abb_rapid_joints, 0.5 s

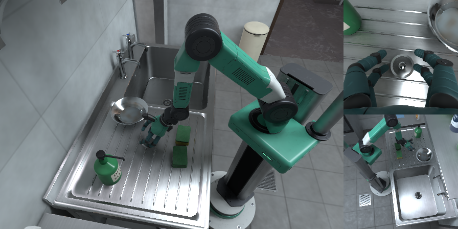R joints 37 45 132 0 -34 90, 458 -305 329, 47 -36 -81, -61 -80 0, 56, tips 18 -36 147, 18 36 147, -18 36 147, -18 -36 146. Torso joints 910. Camera 691 207 1139, -38 -52 -76, -81 58 1
MoveAbsJ [37.5,44.9,132.5,0.0,-33.6,89.8], vmax, fine, tool0;
g_MoveTo 55.7;
Set_thumb [18.4,-36.0,146.6];
Set_index [18.4,35.7,146.9];
Set_middle [-18.4,36.0,146.9];
Set_ring [-18.4,-35.8,146.5];
Set_torso [909.6];

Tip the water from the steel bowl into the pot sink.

MoveAbsJ [42.6,35.3,136.6,-0.2,-29.9,57.2], vmax, fine, tool0;
g_MoveTo 55.9;
Set_thumb [18.4,-36.1,146.5];
Set_index [18.4,36.4,146.6];
Set_middle [-18.4,35.5,147.0];
Set_ring [-18.4,-35.5,146.8];
